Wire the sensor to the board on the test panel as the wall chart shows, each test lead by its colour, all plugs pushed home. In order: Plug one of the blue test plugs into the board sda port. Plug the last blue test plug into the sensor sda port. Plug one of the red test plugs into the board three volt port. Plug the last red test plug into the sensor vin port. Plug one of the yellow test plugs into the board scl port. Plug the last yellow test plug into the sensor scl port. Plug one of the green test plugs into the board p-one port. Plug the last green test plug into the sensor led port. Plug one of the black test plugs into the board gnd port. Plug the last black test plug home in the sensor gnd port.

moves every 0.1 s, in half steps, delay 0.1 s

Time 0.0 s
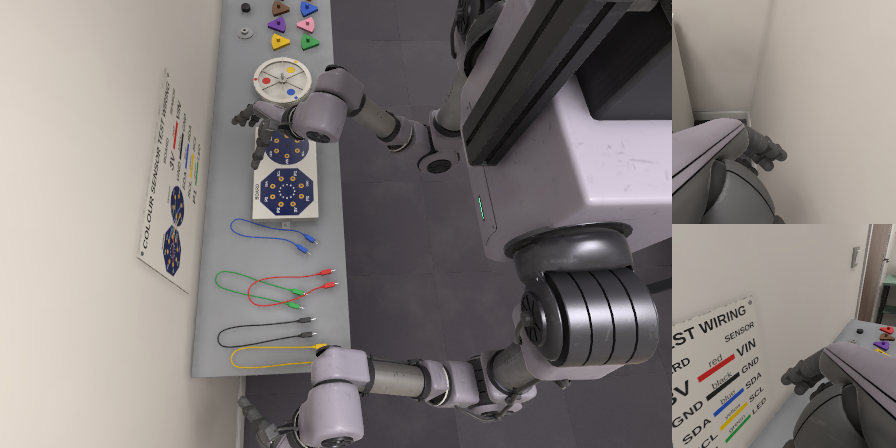C568 R461681371443579476463502593096t515488623i526605624m505606625r484606622l460602603e567688374 L471693229428563529499457591096t515512623i526395624m505394625r484394622l460398603e580686250

hold
Lm500502500
Lm500519499r501511501l500502501
Lm500544485r504542494l505524507
Lm500556462r505563467l511553495
Li500501500m500542456r504552447l512561467
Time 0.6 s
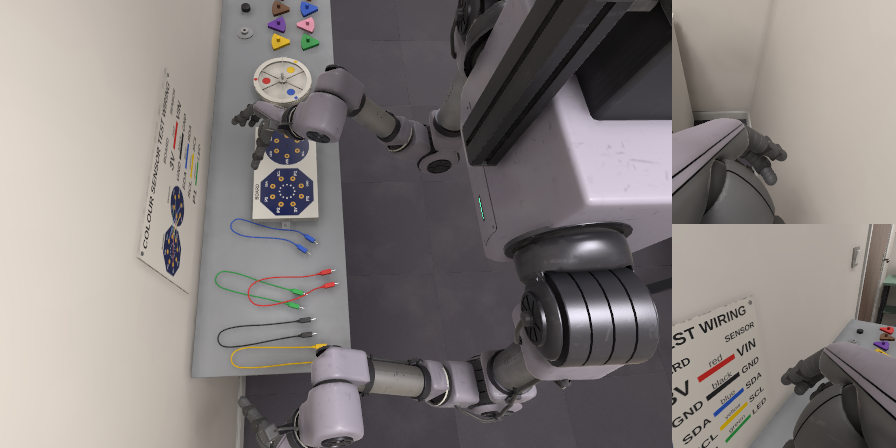C568 R461681371443578476463502593096t515488623i526605624m505606625r484606622l460602603e567688374 L471693229428563529499457591086t515512623i526395624m505426618r486422621l463412609e580686250

Lm500519468r501524456l507540453
Lr500505478l502512465
Li500499500m500501493r500501493l499499484
Lm500500495r500500495l500499494
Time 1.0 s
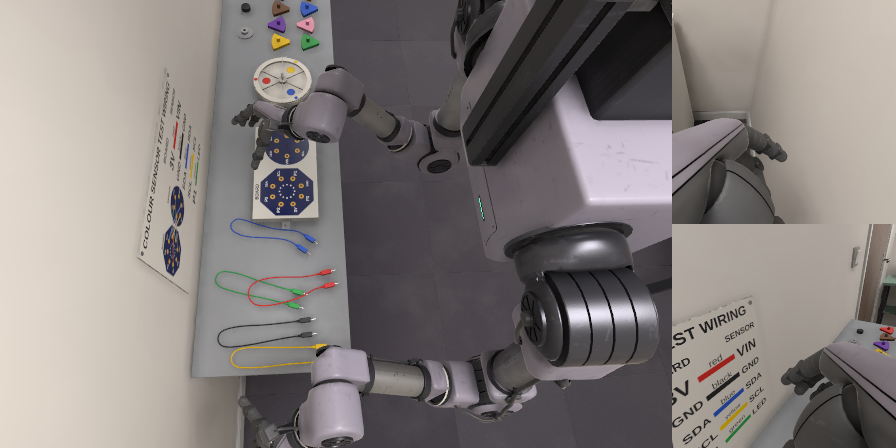C568 R461681371443578476463502593096t515488623i526605624m505606625r484606622l460602603e567688374 L471693229428563529499457591071t515512623i526396625m505457579r489461571l473463564e580686250

Rm500498500
Rm500481499r501490501l500498501 Lr500499498l500500498
Rm500456485r504458494l505476507
Rm500444462r505437467l511447495
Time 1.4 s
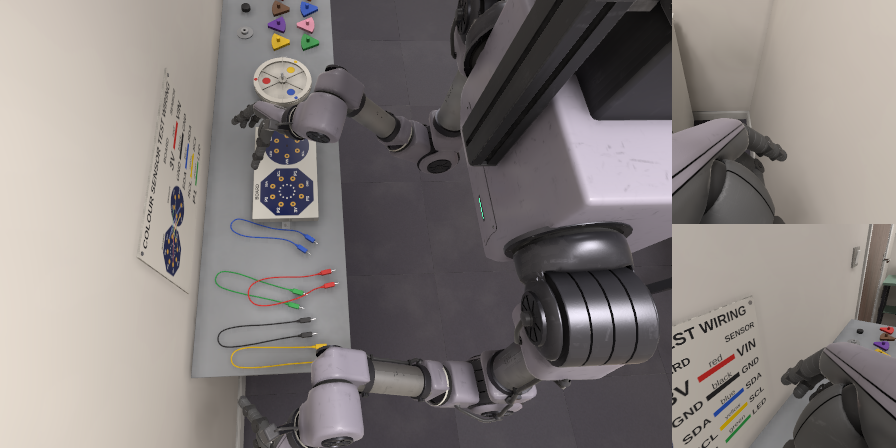C568 R461681371443578476463502593096t515488623i526605624m505595625r484600622l461600604e567688374 L471693229428563529499457591072t515512623i526395625m505456574r489460566l473463560e580686250

Ri500499500m500458456r504448447l512439467
Rm500481468r501476456l507460453
Rr500495478l502488465
Ri500501500m500498493r500499493l499501484
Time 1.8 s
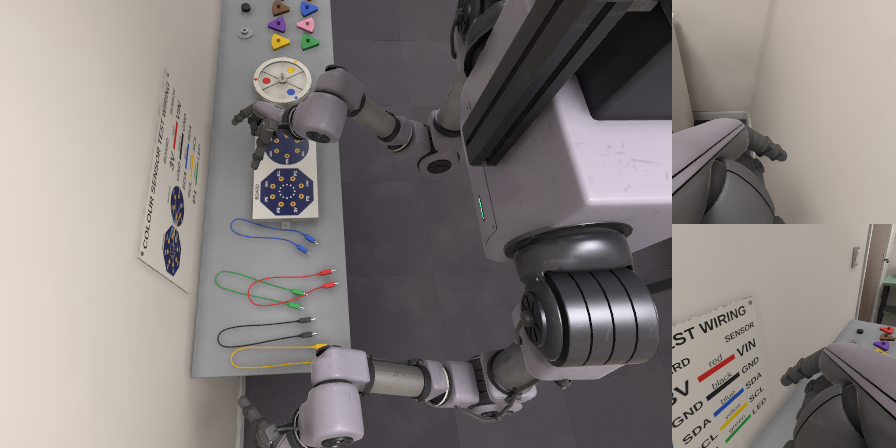C568 R461681371443578476463502593071t515488623i526604625m505544580r489540572l474536570e567688374 L471693229428563529499457591072t515512623i526395625m505456574r489460566l473462560e580686250

Ri500499501m500500495r500500495l500501494 Li500501500
R498506508502504503500t500503501i499492501 L503508498497502502500t500497501i500504501
R495518519505510509500t500507501i499488501l500500498 L509520492491504505500t500493501i499507501
R497530534511516514500t500510501i499488500 L516534488486508511500t500490501i499509501
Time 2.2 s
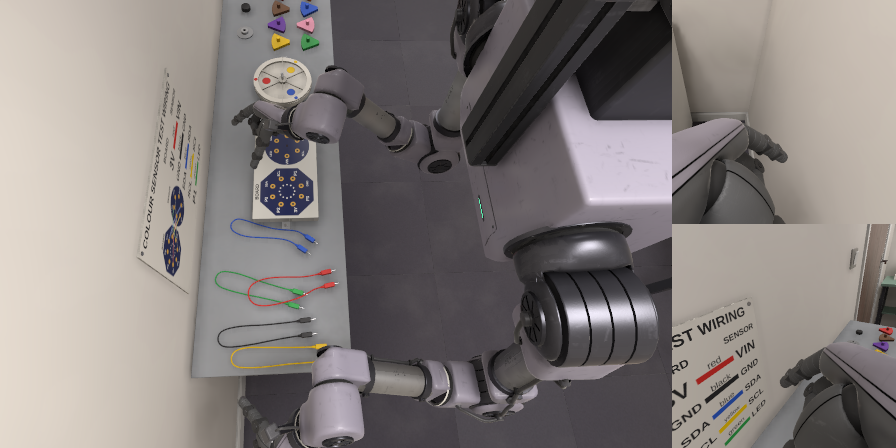C568 R461682372441578477465501594067t515489623i525599626m505544574r489540567l473537560e567688374 L471694229428563529500459591069t515511623i526398625m505456574r489460566l473462560e580686250

R499540545517522520500t500511501i499489500 L519538486482512516500t500489500i499510500
R502542550520522525500t500510500i499490500 L521538488481516519500t500490500i499510500
R507540550524520528500t500511500i499489500 L519532493481518519500t500489500i499510500
R511534545527514528500t500511500i499489500 L514524501483520518500t500489500i499510500
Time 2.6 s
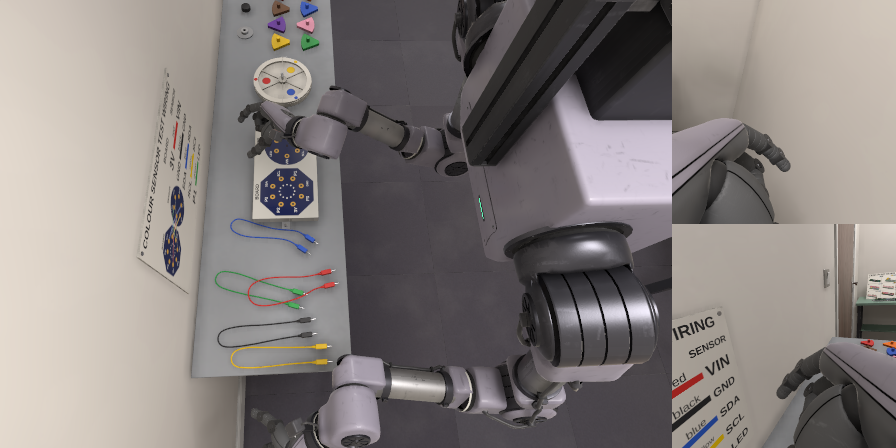C568 R460689382429570495479486597047t515502625i524585626m505544574r489540566l473538560e576687373 L475702226424559528513471595049t515498624i524410626m505456574r489460566l473462560e593683248

R513532541528508530500t500511500i499489500 L511520507483520518500t500488500i499511500
R515530533528500530500t500511500i499489500 L511516510485522518500t500489500i499511500
R517528525528494527500t500509500i499489500 L509512515487524517500t500490500i499511500
R517524513527488526500t500508500i500495500 L505508520487524517500t500492500i499511500
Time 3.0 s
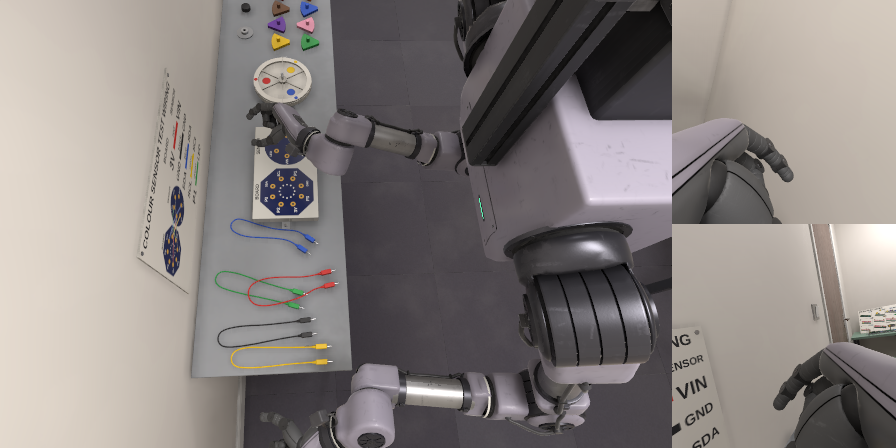C568 R462695390416554509487464592027t515516625i523571626m505544574r489540566l473538560e587685371 L477705228422553533530485594029t515484624i523424626m505456574r489460566l473462560e602679245

R518522506524484525500t500508500i500495500 L503506524490526518500t500493500i500506500
R516522500522478521500t500509500 L503504528492526517500t500492500i500506500
R515522493522472517500t500502499i499493499r500500499 L503502528490528515500t500499500i500505499
R511520491520468514500t500500499i500499500 L501500532492528514500t500495499i499511498m500500498r500500498l500500498
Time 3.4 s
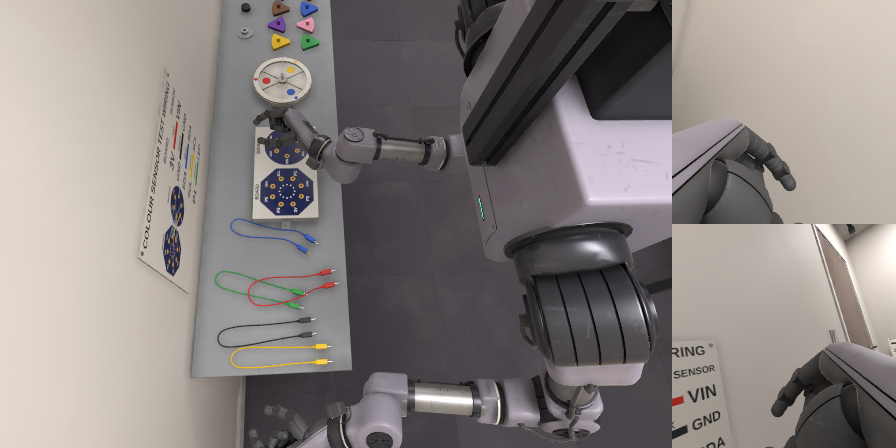C568 R466699390408538505482446582014t515525625i522565626m505544574r489540566l473538560e595682371 L478706233423546544548497588015t515475624i522433626m505456574r489460566l473462560e606677243

R508518493518468510500t500502500 L500500535495528515500t500499500i500501500m500501500r500500499l500500499
R503514493516468507500t500504500i500498500 L501500537495528515500t499500500i500499500m500500501r500500501l500500501
R500510493515470505500t500510498i499491497m500500497r500501498l500500498 L500500538494530513500t500494499i500503499m500500499r500499500l500500501
R494500494512472504500t500501500i500501500m500499500r500500501l500500499 L500500538495530510500t500499500i500498500m500499500r500500501
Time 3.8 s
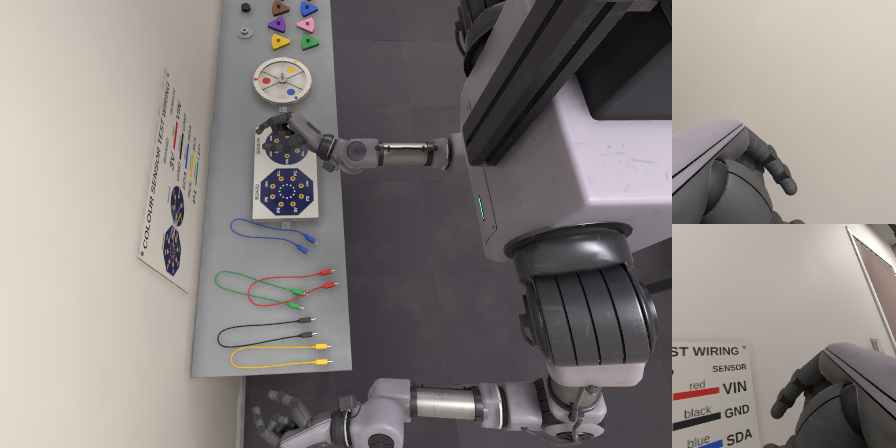C568 R467703388406533487468435569011t515527624i522562625m505544574r489540565l473538560e598682374 L478706241428541556564507577012t515474624i522437625m505457574r489460566l473462559e607676242

R490492495512472504500t500500501m500500501r500500501l500500501 L498502539495530510500t500498500i500501500
R484482496513474506500l500500501 L499500540496530509500t500501501i500496501m500500501
R480474494514474508500 L498500543496532509500
R473466483512474509500 L499502540496532509500
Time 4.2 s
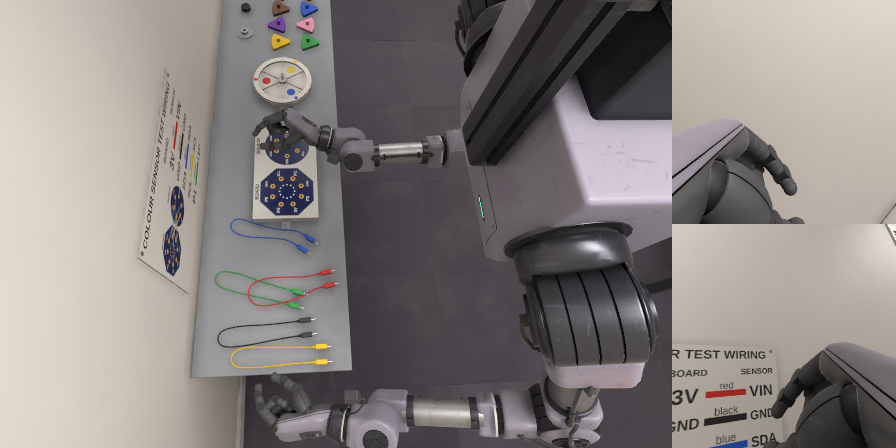C568 R465700387409532472458428555010t515529625i522564626m505544574r489540566l473538560e596682378 L478706250439539569578514561010t515472624i522437625m505456574r489460566l473462559e605676240

R471458475513472511500 L499504540495532508500
R471452468514470512500 L499504540495530508500
R471450457516468514500 L499502540492532507500
R473452448516466514500 L498504539494532506500
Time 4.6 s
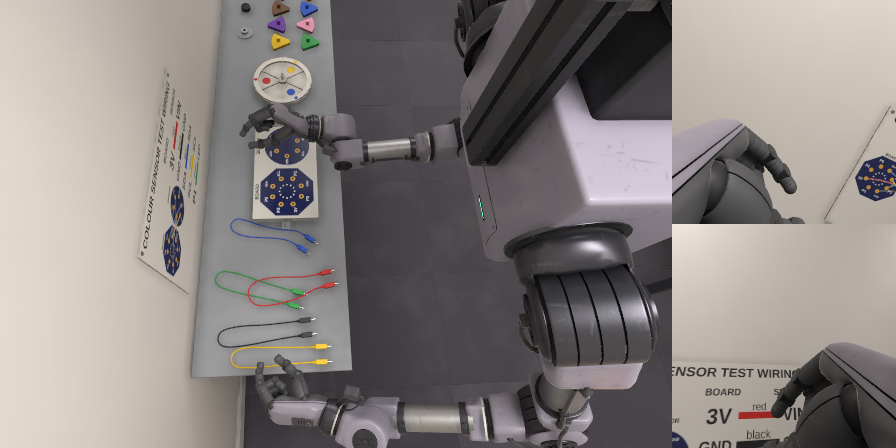C568 R459692380414529457454420538010t515529625i522564626m505544575r489540566l473538559e590684383 L479707259453538580588521542011t515472625i522436625m505456574r489460566l473462559e600678239

R479458442516464511500 L497506537493532504500
R484466439517464508500 L498506539492532502500
R488474437516464507500 L498508539492532502500
R491482435516462504500 L497510537490532503500
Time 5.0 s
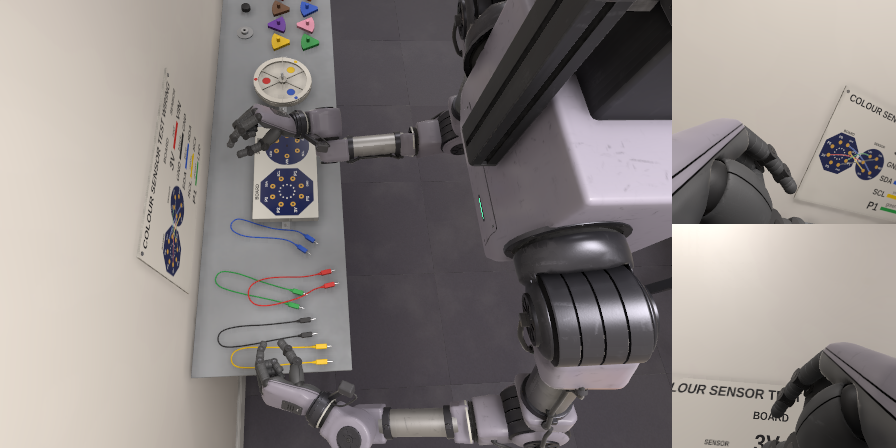C568 R455684368424530442453413517010t515529625i522564626m505544575r489540566l473538559e581686386 L479708268471541586595525520011t515472625i522436625m505456574r489460566l473462559e594680238

R494492436519462500500 L496510535489530502500
R498500438521462499500 L494510536489530502500
R501508441521464496500 L494510536488530500500
R503516444521466492500 L493510535488530500500
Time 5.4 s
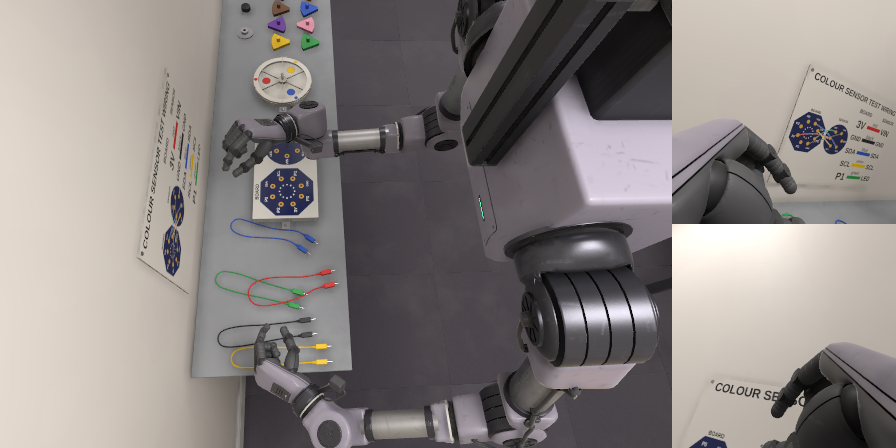C568 R455684354441539429452413493010t515529625i522564626m505544575r489540566l473538559e572687389 L479711276489547588596528497011t515472625i522436625m505456574r489460566l473462559e586682239

R504522449522468489500 L495510534488530500500
R506528452523468488500 L495512534486530499500
R506532459523468488500 L494514532486530499500
R508536467524470485500 L494514532486530499500
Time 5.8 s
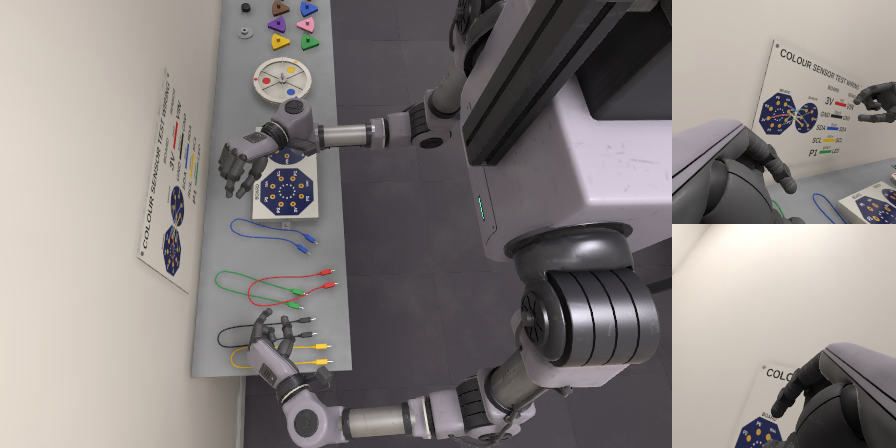C568 R456689343461554426449420469010t515529625i522564626m505544575r489540566l473538559e564687391 L479714283507555583593526475011t515472625i522436625m505456574r489460566l473462559e576684241

R509540469525472483500 L495514534485530498500
R509540473526474482500 L495512534485528498500
R512542477526474482500 L496514533483528499500
R511542484525476480500 L497514530483528499500
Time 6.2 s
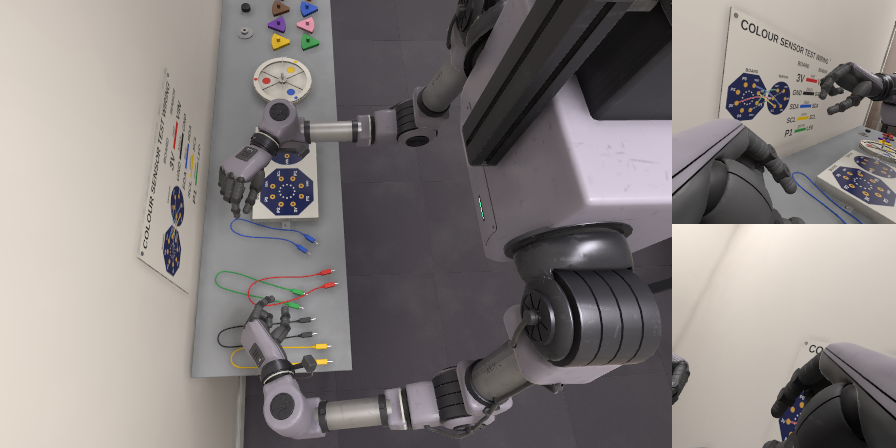C568 R459699337482570431448434446010t515529625i522564626m505544575r489540566l473538559e556687391 L479717289524563574586521453011t515472625i522436625m505456574r489460566l473462559e566685245

R512542488527478479500 L498512532483528499500
R512542493527480479500 L501512532485528498500
R514540496527480479500 L501512532485526498500
R518542499526480477500 L504512533483528499500
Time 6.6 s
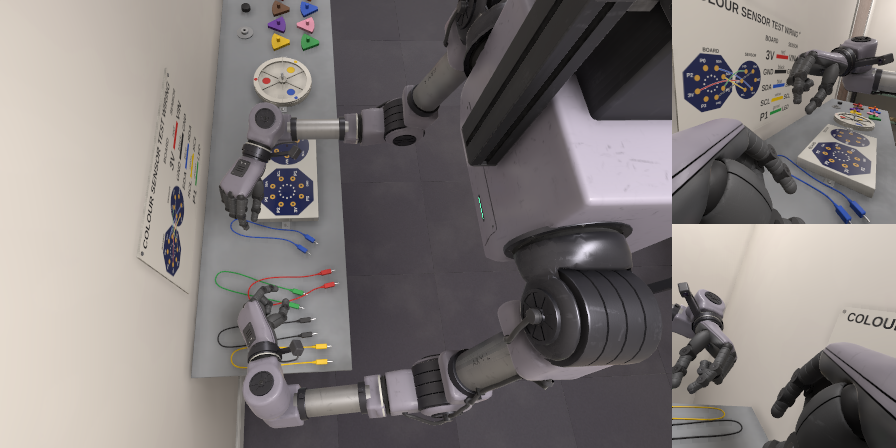C568 R462708336503583444449453427010t515529625i522564626m505544575r489540566l473538559e548685391 L479720295538570560575514435011t515472625i522436625m505456574r489460566l473462559e557685250

R516538500528480476500 L504512533483528499500
R518536503528480476500 L505510532483528499500
R518530503526480477500 L507510531486528499500
R523528503525478476500 L511508533485528498500
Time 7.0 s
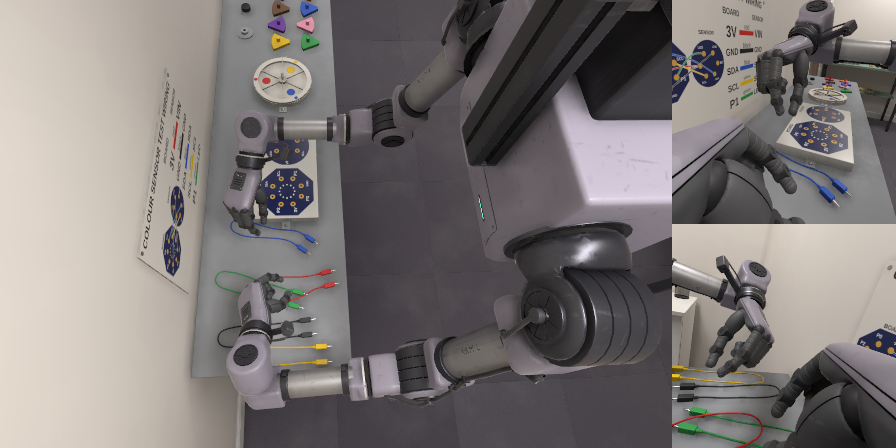C568 R467716336524590463455477414010t515529625i522564626m505544575r489540566l473538559e541684389 L481723301549576542561505421011t515472625i522436625m505456574r489460566l473462559e549684256

R523522503523478477500 L514508534485528498500
R525518503523478477500 L514506534485528498500
R527514502522476475500 L516506535487530498500
R529508498519476477500 L518504534487530498500
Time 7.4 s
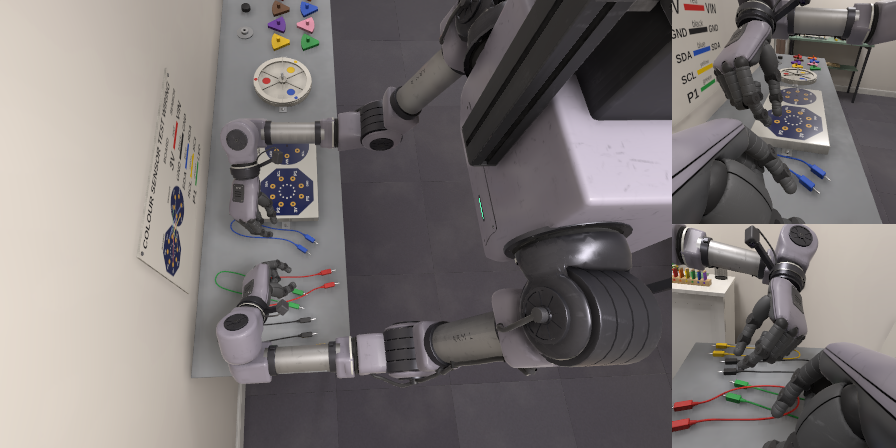C568 R472721338544588484467499406010t515529625i522564626m505544575r489540566l473538559e534682385 L484725308557579523543495410011t515472625i522436625m505456574r489460566l473462559e544683264

R530502496516474476500 L521504534486528497500
R528498497513476478500 L521502531489526497500
R523494495510478482500 L518500526492522498500
R516496495507486489500 L509500515495514499500
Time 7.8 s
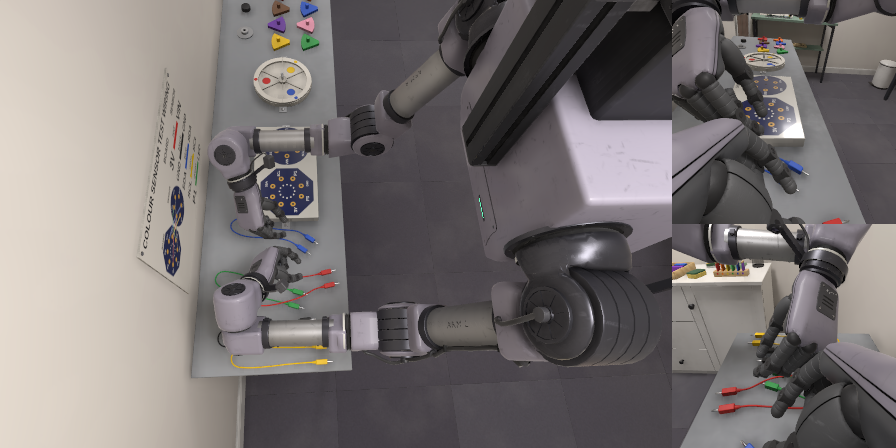C568 R479721338559581501485513402010t515529625i522564626m505544575r489540566l473538559e528680380 L489726314561579505525487404011t515472625i522436625m505456574r489460566l473462559e540682273

L504500507
hold
hold
hold
B501501496
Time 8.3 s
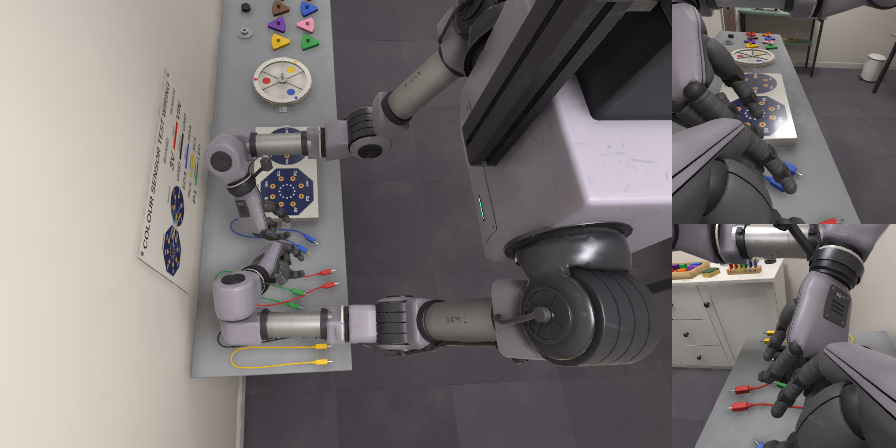C568 R481721338561579506489516402010t515529625i522564626m505544575r489540566l473538559e527679377 L490725315562579501521485403011t515472625i522436625m505456574r489460566l473462559e540681276

B502505485
B505509470
B507514455
B510517443
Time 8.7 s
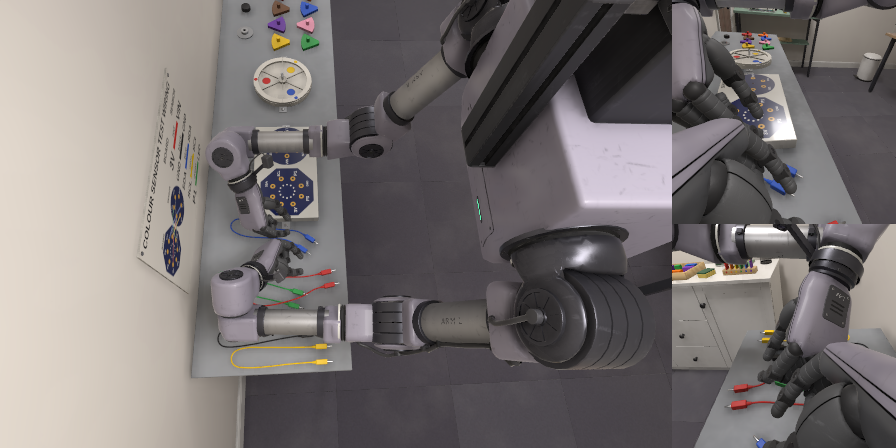C568 R480721341562579502484516403010t515529625i522564626m505544575r489540566l473538559e530679378 L488726317562579497515485402011t515472625i522436625m505456574r489460566l473462559e535681276

B511520433
B513522427
B513523424
R500500500 B513523423
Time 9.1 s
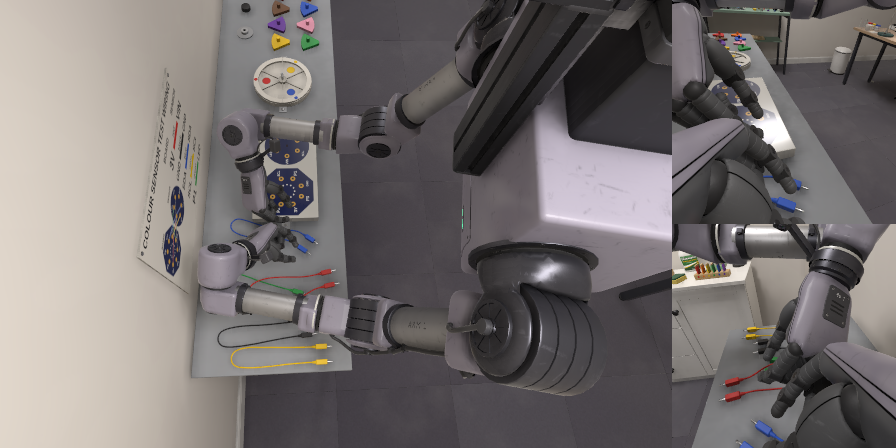C568 R481721349561579492468515407010t515529625i522564626m505544575r489540566l473538559e535679378 L485725325560579487499485401011t515472625i522436625m505456574r489460566l473462559e525681276

B513522426
B512520432
B510517443
B507514455
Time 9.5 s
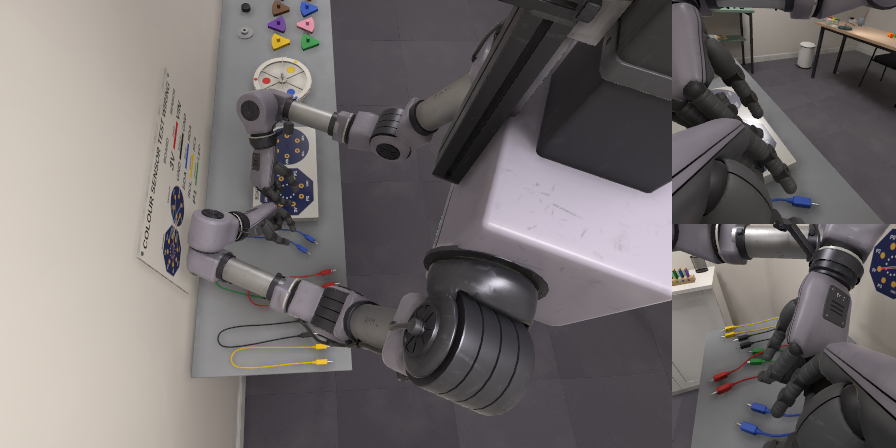C568 R483721360558579479449515415010t515529625i522564626m505544575r489540566l473538559e542679377 L482725336556579475478485404011t515472625i522436625m505456574r489460566l473462559e511681279

B505510468
B502505484
hold
hold
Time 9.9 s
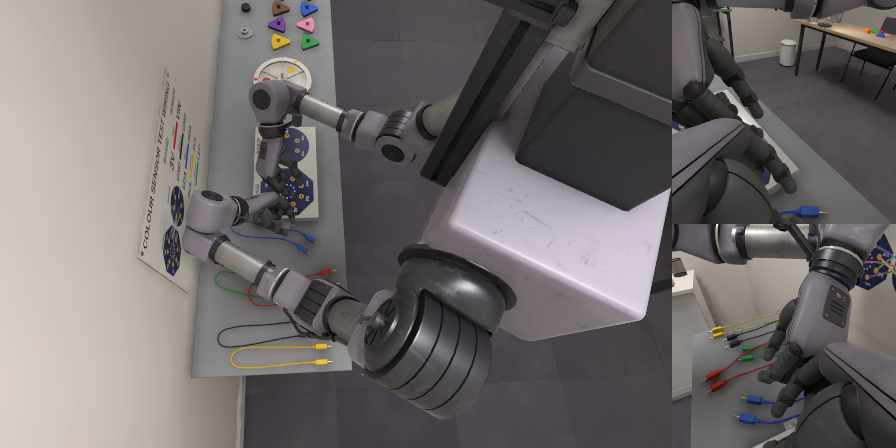C568 R485721365556579474441515421010t515529625i522564626m505544575r489540566l473538559e545679376 L481725341553579469469485406011t515472625i522436625m505456574r489460566l473462559e504681282

hold
hold
L503512498
L509528495
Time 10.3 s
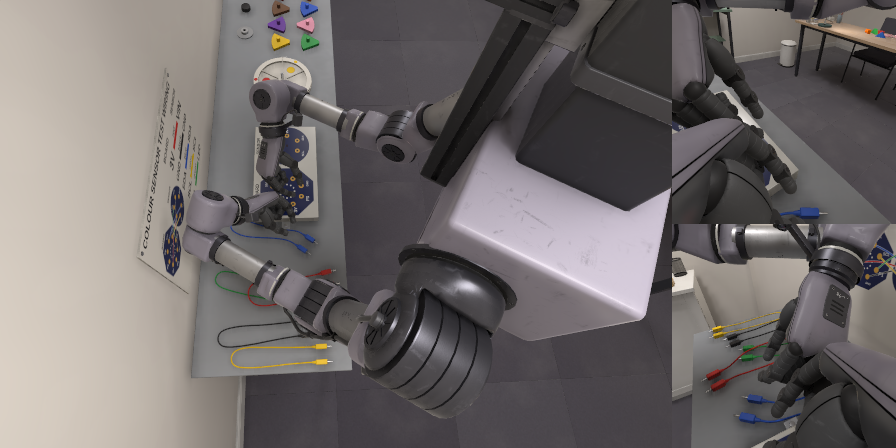C568 R485721365556579474441516421010t515529625i522564626m505544575r489540566l473538559e545679376 L481726341553579470469485406011t515472625i522436625m505456574r489460566l473462559e505681282

L514546489
L518560487
L519566486
L521566485
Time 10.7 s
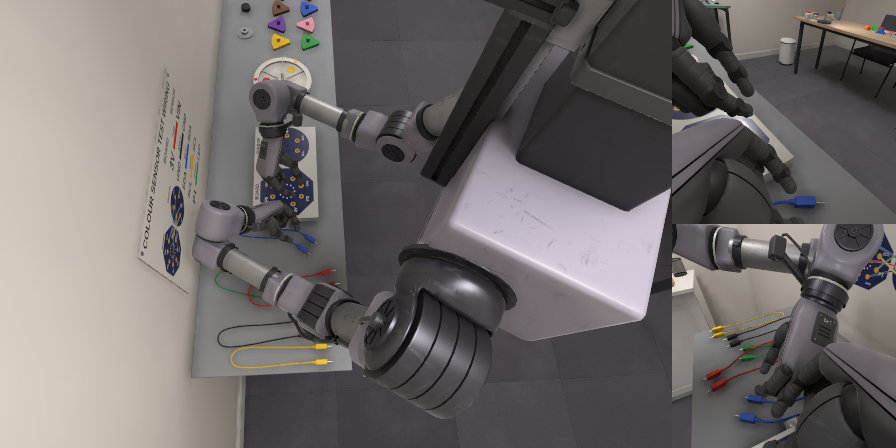C568 R485721365556579474441516421010t515529625i522564626m505544575r489540566l473538559e545679376 L484736339554579469469485406011t515472625i522436625m505456574r489460566l473462559e506682280

L518556487
L513546490
L507534496
L503526498
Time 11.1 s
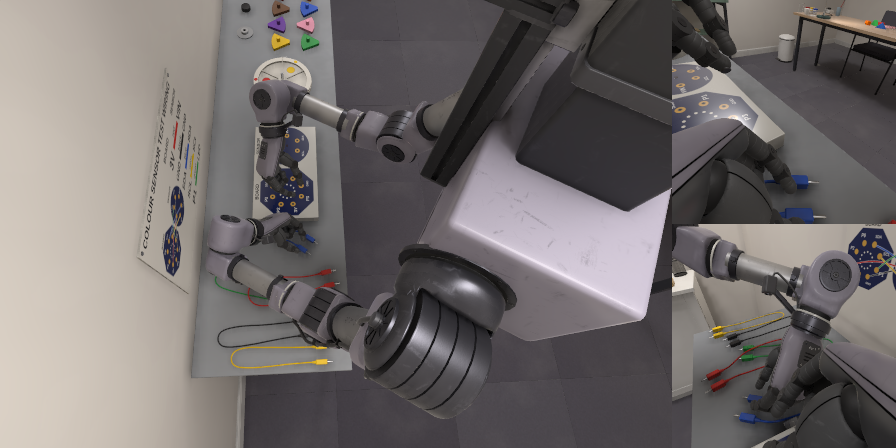C568 R485721365556579474441516421010t515529625i522564626m505544575r489540566l473538559e545679376 L488747336554579469469485406011t515472625i522436625m505456574r489460566l473462559e507683278

L502518499
L502510499
hold
L500502500
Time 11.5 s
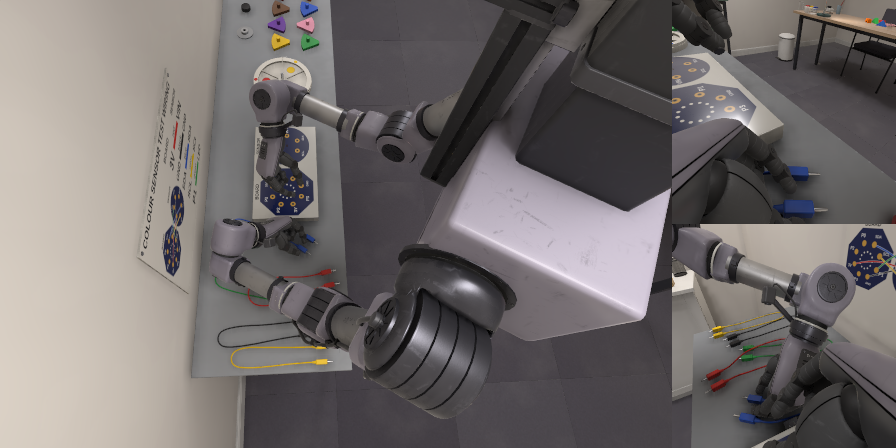C568 R485721365556579474441516421010t515529625i522564626m505544575r489540566l473538559e545679376 L488750336554579469469485406011t515472625i522436625m505456574r489460566l473462559e506683278

hold
hold
L500502500
L500504500
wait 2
R500504500 Lt500497500i500500501
